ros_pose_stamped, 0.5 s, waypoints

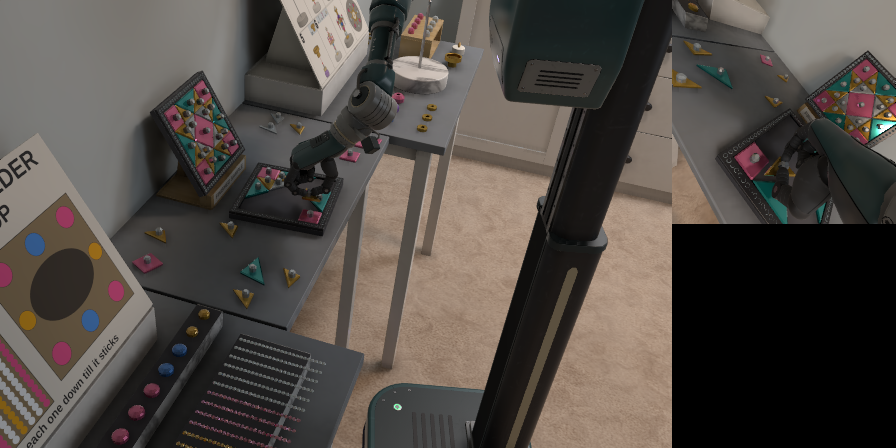R 381 -122 839, 5 2 -100, 98 19 5, 2, tips 17 34 106, 19 57 108, 6 45 64, -10 42 57, -22 41 52. Base. Camera 333 1042 1640, -1 -80 -60, -100 -5 8
pose: {position: {x: 0.3811, y: -0.1220, z: 0.8392}, orientation: {x: 0.635, y: 0.772, z: 0.023, w: 0.013}}
gripper: {position: 0.0018}
thumb: {thumb_x: 0.0175, thumb_y: 0.0340, thumb_z: 0.1061}
index: {index_x: 0.0190, index_y: 0.0569, index_z: 0.1082}
middle: {middle_x: 0.0062, middle_y: 0.0447, middle_z: 0.0640}
ring: {ring_x: -0.0099, ring_y: 0.0421, ring_z: 0.0573}
little: {little_x: -0.0220, little_y: 0.0412, little_z: 0.0519}
base: {forward: 0.0000, left: 0.0000, turn_left: 0.000}

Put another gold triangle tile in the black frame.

pose: {position: {x: 0.3805, y: -0.1217, z: 0.8192}, orientation: {x: 0.631, y: 0.775, z: 0.023, w: 0.012}}
gripper: {position: 0.0000}
thumb: {thumb_x: 0.0180, thumb_y: 0.0374, thumb_z: 0.1044}
index: {index_x: 0.0196, index_y: 0.0524, index_z: 0.1059}
middle: {middle_x: 0.0062, middle_y: 0.0448, middle_z: 0.0640}
ring: {ring_x: -0.0100, ring_y: 0.0422, ring_z: 0.0572}
little: {little_x: -0.0213, little_y: 0.0404, little_z: 0.0524}
base: {forward: 0.0001, left: -0.0001, turn_left: 0.000}
